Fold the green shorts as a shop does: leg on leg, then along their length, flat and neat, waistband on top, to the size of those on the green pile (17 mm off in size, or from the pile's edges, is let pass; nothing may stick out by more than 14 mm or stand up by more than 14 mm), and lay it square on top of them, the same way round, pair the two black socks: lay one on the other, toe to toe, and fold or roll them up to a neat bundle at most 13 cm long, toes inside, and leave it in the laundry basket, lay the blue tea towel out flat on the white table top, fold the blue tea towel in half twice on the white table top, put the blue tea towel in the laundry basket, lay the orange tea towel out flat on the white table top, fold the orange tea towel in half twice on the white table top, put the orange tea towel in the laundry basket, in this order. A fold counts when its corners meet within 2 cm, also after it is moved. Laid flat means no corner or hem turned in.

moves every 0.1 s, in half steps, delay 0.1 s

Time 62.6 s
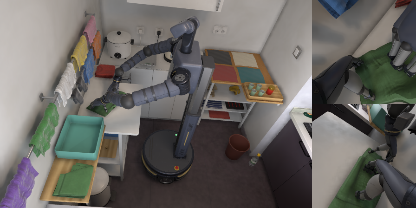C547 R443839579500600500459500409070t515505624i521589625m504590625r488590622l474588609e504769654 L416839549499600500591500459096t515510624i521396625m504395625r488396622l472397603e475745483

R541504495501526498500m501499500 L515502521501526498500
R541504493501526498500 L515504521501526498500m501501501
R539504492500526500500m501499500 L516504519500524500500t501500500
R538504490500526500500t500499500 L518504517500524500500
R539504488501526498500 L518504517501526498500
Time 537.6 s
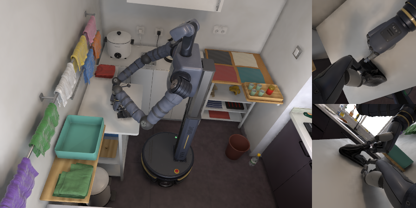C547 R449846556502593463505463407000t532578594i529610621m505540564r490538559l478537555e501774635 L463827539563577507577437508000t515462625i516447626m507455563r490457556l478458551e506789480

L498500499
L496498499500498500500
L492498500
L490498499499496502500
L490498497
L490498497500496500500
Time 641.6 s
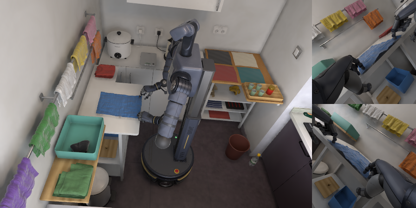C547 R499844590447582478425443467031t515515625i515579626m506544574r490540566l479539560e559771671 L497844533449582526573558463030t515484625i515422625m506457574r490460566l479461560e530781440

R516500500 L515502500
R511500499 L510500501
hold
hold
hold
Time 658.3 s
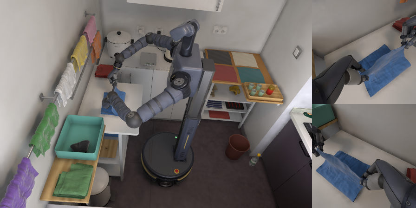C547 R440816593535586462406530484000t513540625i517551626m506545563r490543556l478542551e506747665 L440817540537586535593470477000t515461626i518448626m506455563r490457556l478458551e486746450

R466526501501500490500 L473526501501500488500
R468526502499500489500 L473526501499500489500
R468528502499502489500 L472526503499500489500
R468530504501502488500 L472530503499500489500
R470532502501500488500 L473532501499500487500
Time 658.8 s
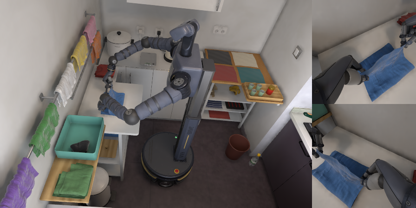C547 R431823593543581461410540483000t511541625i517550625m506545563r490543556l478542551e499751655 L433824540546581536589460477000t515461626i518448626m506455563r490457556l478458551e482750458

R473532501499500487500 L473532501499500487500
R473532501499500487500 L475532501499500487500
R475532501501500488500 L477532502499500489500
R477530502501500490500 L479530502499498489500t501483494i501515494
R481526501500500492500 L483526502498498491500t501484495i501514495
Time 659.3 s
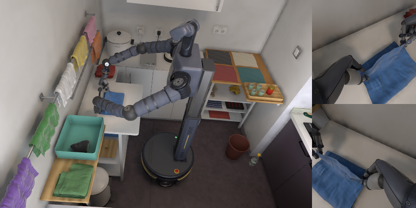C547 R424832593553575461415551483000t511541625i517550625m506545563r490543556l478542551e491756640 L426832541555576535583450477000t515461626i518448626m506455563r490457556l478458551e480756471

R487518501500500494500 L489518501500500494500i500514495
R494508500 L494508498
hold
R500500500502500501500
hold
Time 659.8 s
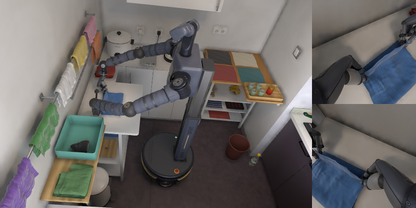C547 R421836593556572460418555483000t511541625i517550625m506545563r490543556l478542551e487758629 L424836541559573535581445478000t514462626i517449625m506455563r490457556l478458551e479758479

hold
L500500500
hold
R502498501
hold
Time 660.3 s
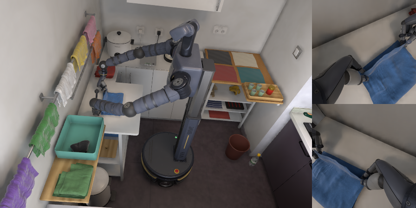C547 R421836593556573461418555483000t511541625i517550625m506545563r490543556l478542551e487758629 L424836541559573535581446478000t514462626i517449625m506455563r490457556l478458551e479758479

hold
hold
R504492499499500502500 L506492500499500502500
R513482499500500506500e514488554 L513482499500500506500
R523470500501500511500 L523470498499500510500e503476443
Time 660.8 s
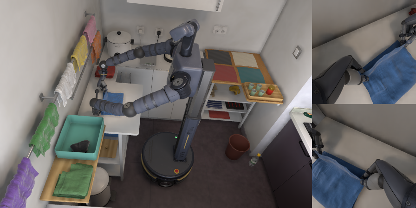C547 R422835593556573461418554483000t511541625i517550625m506545563r490543556l478542551e487758631 L424836541558573535581446478000t514462626i517449625m506455563r490457556l478458551e479758477

R532462498500500515500 L532462498501500513500e505470435
R538460498498500514500 L538458498500500515500
R538458496498500514500 L540458497502500515500
R538458496500500516500 L540460497502502517500
R540460497501500519500 L538462496502502517500
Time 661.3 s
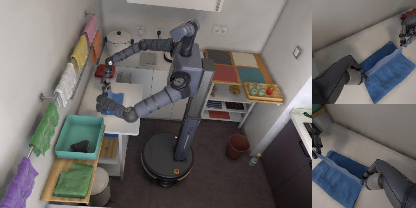C547 R428828593548579461412545483000t511541625i517550625m506545563r490543556l478542551e496752651 L431827541550579535587455478000t514462626i517449626m506455563r490457556l478458551e481751461

R542462497499500518500 L540462499502500517500
R545462496499500518500 L542462499502500517500
R547464496500500516500 L542462499501500519500
R547464496501498519500 L544464498501500519500e518484464
R549466495501498519500 L547468496501500519500
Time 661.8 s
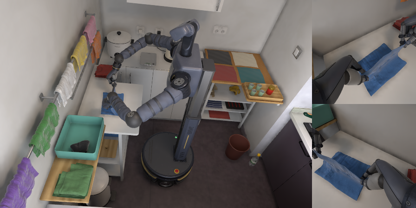C547 R440816592532586461405528484000t511541625i517550625m506545563r490543556l478542551e507746666 L442816540535587536593472477000t514462626i517449626m506455563r490457556l478458551e486746449

R553468496500500521500e546482537 L551468495500500521500
R557470495500500523500 L557468495500500523500
R559470496500500523500 L561470496502502523500
R549476495500500523500 L551476497502502521500t502482495i503514495
R530486498502500517500 L532486498502500517500t502483495i502513495
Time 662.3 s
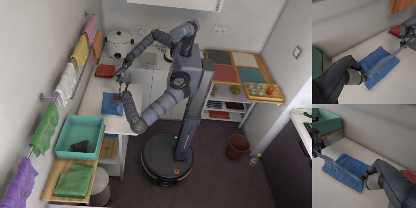C547 R454808591514591462402508484000t511541625i517549625m506545563r490543556l478542551e519742676 L456808539517592536597492477000t514462626i517449625m506455563r490457556l478458551e494746439

R494506500500500500500 L498508499499500502500
R462524504498500483500 L468526502498500485500t501482494i501514494
R445534504499498475500 L455534504499500475500
R443534503499500475500 L455532504499500473500e467482528
R452530501499500475500 L462530502499500475500
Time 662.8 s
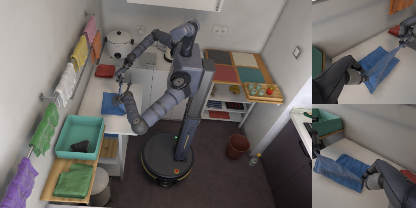C547 R451810591517591462402511483000t511541625i517549625m506545563r490543556l478542551e517743674 L455810539519591536597489477000t514461626i517449626m506455563r490457556l478458551e493747440

R460526501500500477500e451500466 L468526502498500477500t502480494i503518493
R470522502501500482500 L477522502499500481500t501482495i502515494
R477518502499500487500 L481518501499500487500t502482495
R487510501 L489510501500500494500
hold
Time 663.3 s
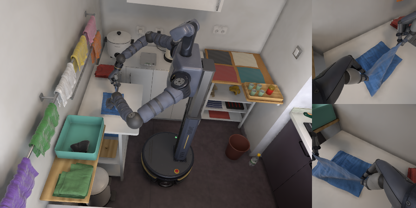C547 R442817592534586461406529483000t511541625i517549625m506545563r490543556l478542551e506744666 L447817540536586536593470477000t514461626i516448626m506455563r490457556l478458551e487745447

Li503516494
hold
hold
hold
hold
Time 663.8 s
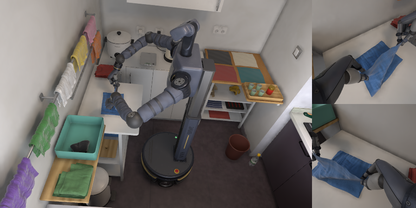C547 R441817592534586461406529483000t511541625i517549625m506545563r490543556l478542551e506744666 L447817540537586536593470477000t515460626i518447626m506455563r490457556l478458551e487745448

hold
R494504500501500496500 L494504500501500498500
R487508501500500494500 L485508500502500494500
R477514500500500492500 L477516500500500492500
R471522500501500490500 L471522500499500489500
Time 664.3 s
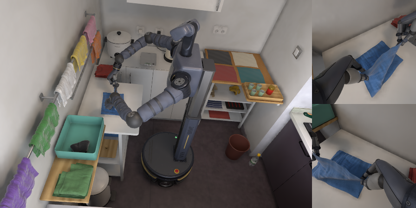C547 R440818592536585461407532483000t511541625i517549625m506545563r490543556l478542551e504745664 L446818540539585536592468477000t515460626i518447626m506455563r490457556l478458551e486745449

R468526502501500488500 L468524502499500487500
R468526504501500488500 L468524502499500487500
R468526504499500487500 L470526502499500489500
R468526502499500487500 L472528503499500489500
R470528502501502488500 L471530500499500489500
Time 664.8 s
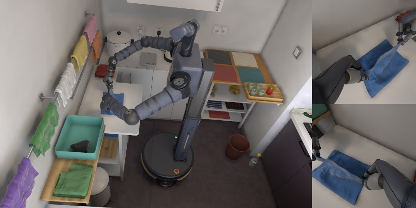C547 R432824592545580461411542483000t511541625i517550625m506545563r490543556l478542551e497749655 L438824540548580535588458477000t515460626i518447626m506455563r490457556l478458551e483748456

R470530502501502490500 L471530500501498490500
R471530500501500490500 L473528501501498490500
R475528501501500490500 L477526502499500489500
R481520501500500492500 L481522503498500491500
R487514503 L487516501499500496500
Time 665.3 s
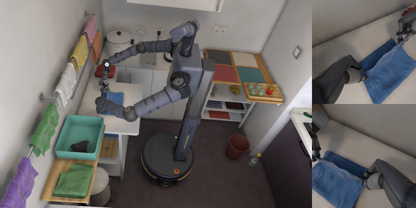C547 R425832593553575461416551483000t511541625i517550625m506545563r490543556l478542551e490755640 L431832540556575536583449477000t515460626i518447626m506455563r490457556l478458551e480754467

R494508500501500498500 L494508500501500498500
hold
hold
hold
hold
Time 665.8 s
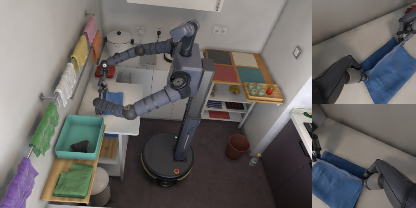C547 R423834593555574461417553483000t511541625i517550625m506545563r490543556l478542551e488756635 L429834541557574536582447477000t515460626i518447626m506455563r490457556l478458551e480756471

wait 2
R500500500
R494504500 L496504501
R487510501501500498500 L489508501501500498500
R485512500 L487512503
R485512500 L487512503499500498500
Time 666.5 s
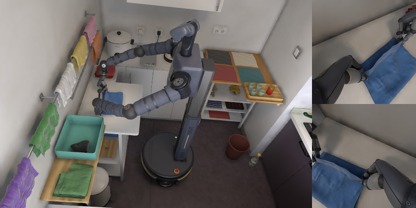C547 R421835593556573461417554484000t511541625i517550625m506545563r490543556l478542551e487756632 L428835541558573536581447477000t515460626i518447626m506455563r490457556l478458551e480756473

R484512500 L489512503
R488510499499498498500 L489510501
L494506500
R501502496
hold
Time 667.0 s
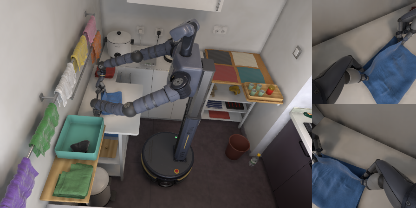C547 R419838592557573461418554482000t511542625i517550625m506545563r490543556l478542551e483757614 L425838541559573535581446478000t515460626i518447626m506455563r490457556l478458551e479758478

hold
hold
hold
hold
L501498498
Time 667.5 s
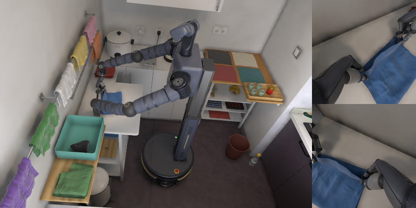C547 R419838593557573461418554483000t511542625i517550625m506545563r490543556l478542551e483757613 L425838541559573535581446478000t515460626i518447626m506455563r490457556l478458551e479758478

L500498500
hold
hold
hold
hold
R500496500501502502500t506520492i503481491m500500501r500500501e507502552 L503498503t501486496i501514495m500500501r500500501l500500501
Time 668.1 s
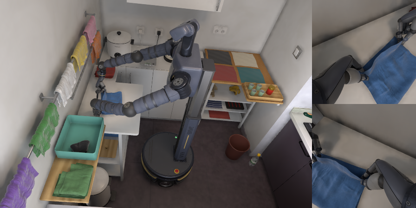C547 R419838593557573461418554483000t511542625i517550625m506545563r490543556l478542551e483757613 L425837541559573535581446478000t515460626i518447626m506455563r490457556l478458551e479758478

R506492500501502504500t505507497i501495497m500499505r500498503l501499503e518504592 L505498505501500502500t501496498i500503498m500501505r500502503l501501503
R512494501499500504500t504491499i498511500m500499509r500499505l501498507e520502578 L505496505501500504500t500511499i498488501m500499507r500503508l501502507
R508496500498500506500t504486500i497517500m500501508r500498505l500499505e514500547 L506496502501502504500t501512498i498483500m500501509r500502505l500502505e498492485
R504496499500502506500t505485500i497517500m500500506l500499502 L504496495500500506500t501512498i497480500m500501507
R504496501500500508500t502491500i499510500m500500502r500500502l500500502 L502498492500500508500t501506499i499490499m500501504r500500502l500500502
